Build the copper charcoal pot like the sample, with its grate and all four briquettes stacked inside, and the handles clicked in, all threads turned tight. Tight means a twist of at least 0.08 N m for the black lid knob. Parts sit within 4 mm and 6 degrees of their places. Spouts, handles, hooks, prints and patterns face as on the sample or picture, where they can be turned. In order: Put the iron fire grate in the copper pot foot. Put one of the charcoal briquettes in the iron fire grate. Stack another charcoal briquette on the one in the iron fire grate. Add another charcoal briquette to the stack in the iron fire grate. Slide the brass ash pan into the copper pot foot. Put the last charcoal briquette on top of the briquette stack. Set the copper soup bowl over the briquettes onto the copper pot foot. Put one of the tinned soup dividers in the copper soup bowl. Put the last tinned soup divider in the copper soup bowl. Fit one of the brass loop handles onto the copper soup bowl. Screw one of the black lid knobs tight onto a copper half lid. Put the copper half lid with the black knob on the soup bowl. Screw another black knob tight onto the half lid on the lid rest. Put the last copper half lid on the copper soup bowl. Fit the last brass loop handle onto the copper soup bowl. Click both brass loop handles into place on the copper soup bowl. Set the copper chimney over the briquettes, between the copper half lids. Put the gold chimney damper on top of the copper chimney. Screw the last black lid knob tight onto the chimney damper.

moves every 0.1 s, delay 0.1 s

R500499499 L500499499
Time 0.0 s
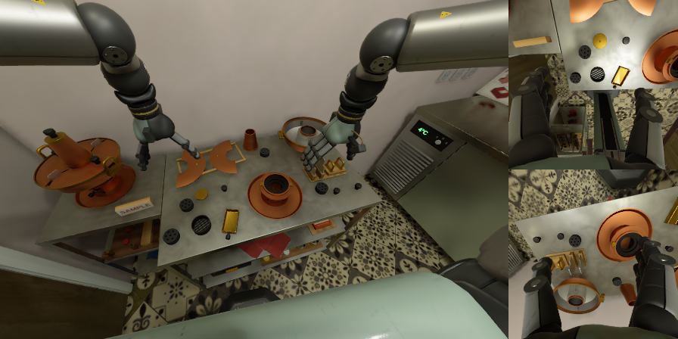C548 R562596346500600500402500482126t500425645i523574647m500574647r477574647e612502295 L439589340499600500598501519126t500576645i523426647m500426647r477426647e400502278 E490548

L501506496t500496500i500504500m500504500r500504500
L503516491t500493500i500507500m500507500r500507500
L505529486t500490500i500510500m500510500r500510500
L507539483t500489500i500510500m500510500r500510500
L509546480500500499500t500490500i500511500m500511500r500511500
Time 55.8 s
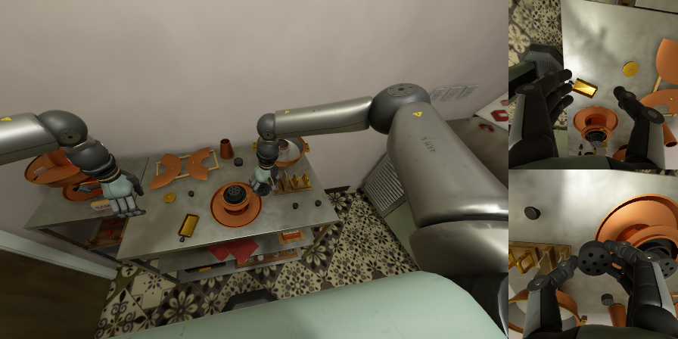C548 R511648355500600501406501466047t500469644i523523645m500534647r477527646e576545331 L400630325500600500477500597064t500541645i523460647m500460647r477460647e370535262 E490548

R452478497
R453484497e453487499
R458490497e453486496
R464494498 Le502496502
R479502499
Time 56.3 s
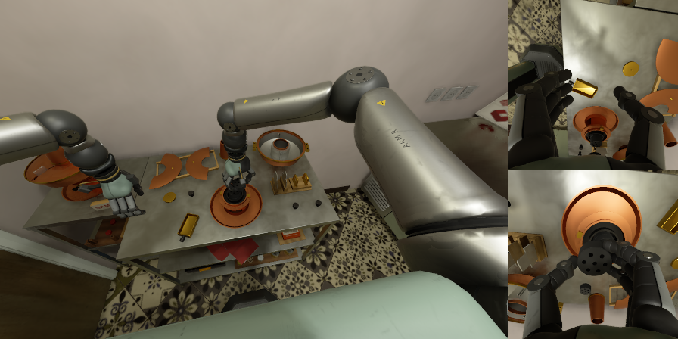C548 R484638354501600501406501466047t500469644i523523645m500534647r477527646e549538331 L401629325500600500477500597064t500541645i523460647m500460647r477460647e371535262 E490548

R490508499
R499507499i500500501
R501502499
hold
hold
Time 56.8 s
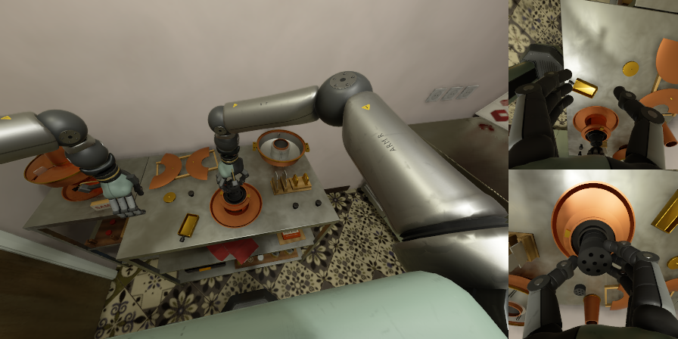C548 R481641354500600501406501466047t500469644i523524646m500534647r477527646e546540330 L401629325500600500477500597064t500541645i523460647m500460647r477460647e370534262 E490548

hold
hold
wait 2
R501499499
Ri500498499
R502502500498500501500
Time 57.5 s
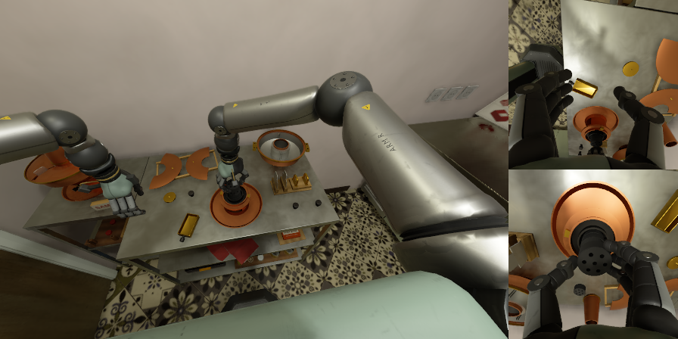C548 R481641354500600501406501466047t500469644i523524646m500534647r477527646e546540330 L401629325500600500477500597064t500541645i523460647m500460647r477460647e370534262 E490548

R504506501497500502500
R504508501
R503507500499500501500
R501507499
R501506499
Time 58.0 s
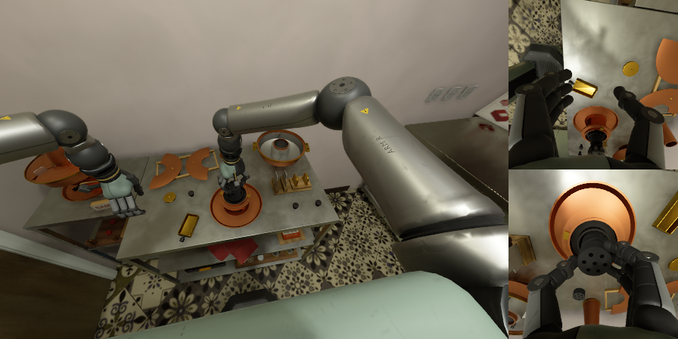C548 R482645354498600498406498466047t500469644i523523645m500534647r477527646e547543331 L401629325500600500477500597064t500541645i523460647m500460647r477460647e370534262 E490548

R501503499
hold
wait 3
Rt500506499i500499500m500492499r500497500 Lt500503500i500497500m500497500r500497500
Rt500501500i500499500m500499500r500499500 Lt500505500i500495500m500495500r500495500
Rt500499500i500501500m500501500r500501500 Lr500495500
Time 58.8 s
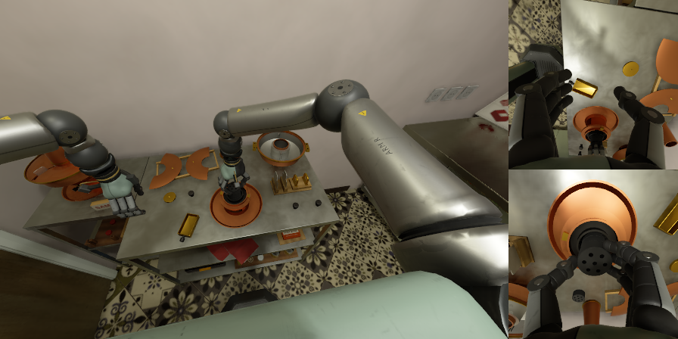C548 R482646354498600498406498466048t500469645i523523646m500534647r477527646e547544331 L401629325500600500477500597067t500543645i523458647m500458647r477458647e370534262 E490548

hold
R501500499t500499500i500502500m500501500r500501500
Ri500502500m500501500r500502500
Rt500496500i500505500m500505500r500505500
Rt500491500i500512501m500508500r500510500
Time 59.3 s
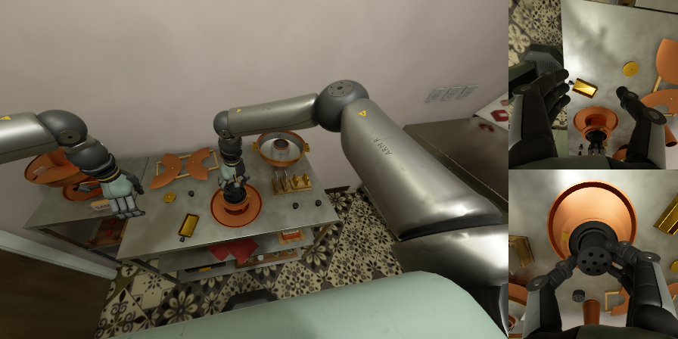C548 R482646354498600498406498466052t500467645i523525646m500536647r477529646e547544331 L401629325500600500477500597073t500546645i523456647m500455647r477455647e370534262 E490548

Rt500491500i500514501r500510500
Rt500494500m500504500
Rm500500499
Rm500498500
L503500498501498500500
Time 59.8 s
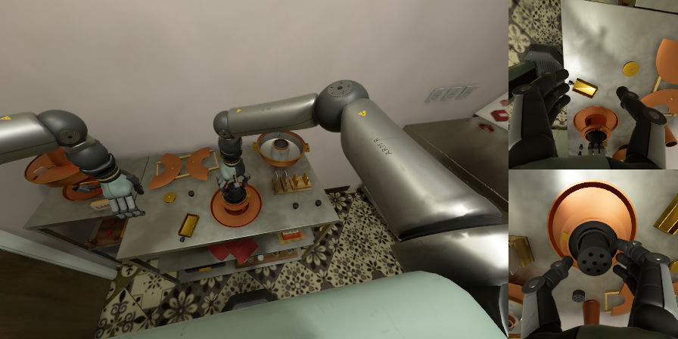C548 R482646354498600498406498466066t500459645i523539647m500542646r477539646e547544331 L401629325500600500477500597073t500546645i523456647m500455647r477455647e370534262 E490548

Ri500501500m500498500 L506504497501494499500
L510509495501490498500
L514513494502485498500
L516516493503482498500
L517517493503482497500
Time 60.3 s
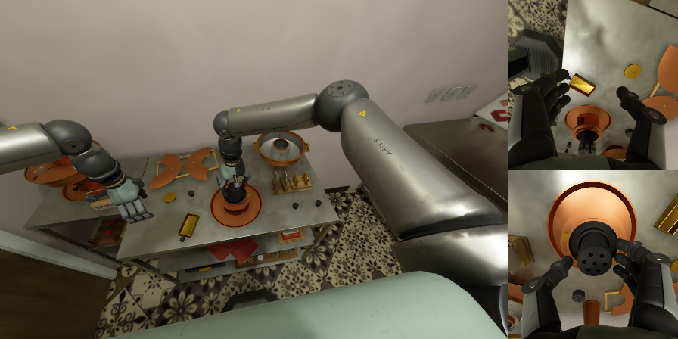C548 R482646354498600498406498466064t500459645i523540647m500540646r477539646e547544331 L406635323502600504457498590073t500546645i523456647m500455647r477455647e369538261 E490548

R501494498 L517517492503481497500
R501484498 L517517492503481497500
R506476499500498500500 L518517492503481497500
R517474500500494500500 L517516492503481497500
R530478500500489500500 L517517492503481497500
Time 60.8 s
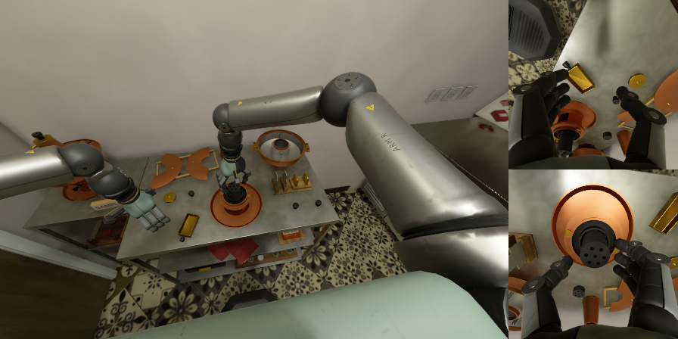C548 R484639354499600498407498464064t500459645i523540647m500540646r477539646e549541331 L414644320505599510430496572073t500546645i523456647m500455647r477455647e368544260 E490548

R540487500501485500500 L518517493503481497500
R546494500501483500500 L518517493503481497500e502509505
R548496500500483500500e537488496 L517517493503481498500
R547496500500483500500 L517517492502481498500
R546496500501482500500 L516516492502482497500
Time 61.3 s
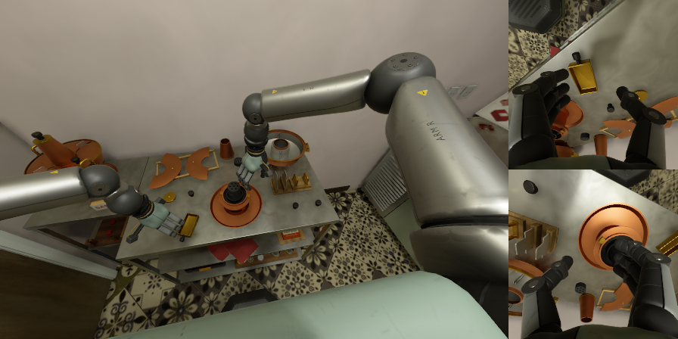C548 R508634355499600498423498436064t500459645i523540647m500540646r477539646e571532330 L423655317505598518408497539073t500546645i523456647m500455647r477455647e368551263 E490548

R547497500501482500500 L515516493503483497500
R547495500500482499500 L513513494503485498500
R547496499500483499500 L510513496502489498500
R547496500501483500500e532492486 L505515497
R547496500501482500500 L502513498500499500500
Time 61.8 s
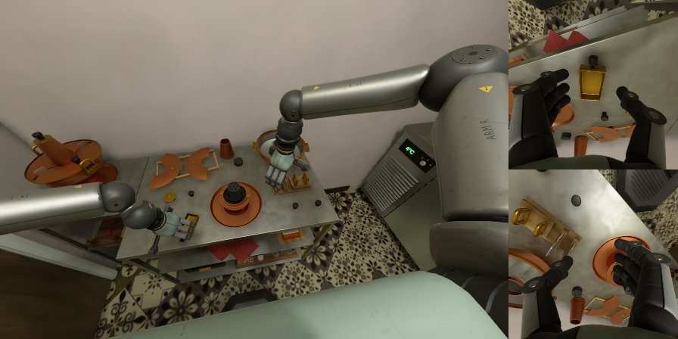C548 R533632356499600499449499414064t500459645i523540647m500540646r477539646e592528323 L429664315504597522401500517073t500546645i523456647m500455647r477455647e370557266 E490548

R546496500501482500500e531500485
R546496500501483500500e534507484
R545496500501483499500e530506484
R541497499500484499500e525502484
R534497499500487499500
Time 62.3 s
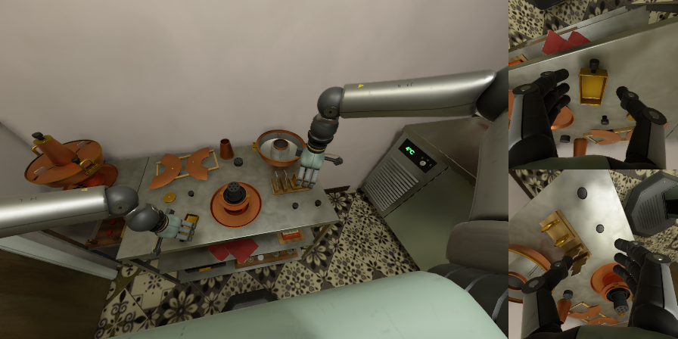C548 R556630357500600499478499402064t500459645i523540647m500540646r477539646e610529314 L429665315504597522401500517073t500546645i523456647m500455647r477455647e370558267 E490548

R527497500501489500500
R520498500501492500500
R513498499500495500500
R506498499
hold
